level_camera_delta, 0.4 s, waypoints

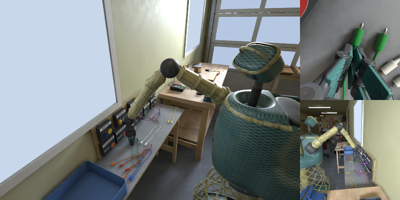R -163 924 998, 1 100 4, 100 -1 -4, 5. Base. Camera 942, -1 48 88, 100 2 0

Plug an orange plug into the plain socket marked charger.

R499447481500479500495 B500500500
